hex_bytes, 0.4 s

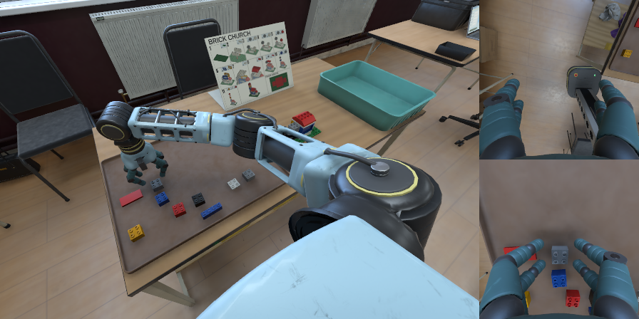R -279 501 360, -4 100 7, 85 0 53, 43, tips 18 -30 131, 19 30 131, -19 30 131, -19 -30 131. L -482 242 -66, 0 100 0, 72 0 70, 112, tips 19 66 131, 19 -66 131, -19 -66 131, -19 66 131. Head -44 50. Camera 556, 0 77 64, 100 0 0

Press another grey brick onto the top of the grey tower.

7F18088948008008009D2800800800800800800800800800800800800800800800800800800000800800800800800800800800800800800800800800
